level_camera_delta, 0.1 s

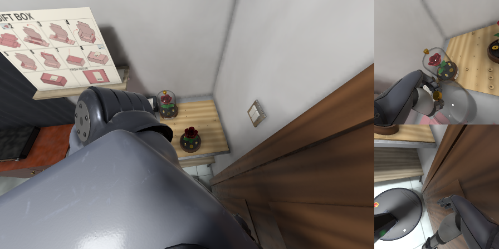R 183 732 -128, -34 90 -27, 60 43 68, 96, tips 15 -12 123, 21 106 124, 4 106 125, -13 107 122, -28 104 102. L -275 630 457, 0 100 0, -61 0 -79, 15, tips 15 -28 124, 24 -58 125, 6 -59 125, -10 -40 62, -21 -39 57. Base. Head 51 60. Camera 1625, 0 87 50, 100 0 0

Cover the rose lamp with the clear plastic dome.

R500500500 L500500500500500500485t501487497i499504499m500505498r500500497l500500498 B500500500 E499500
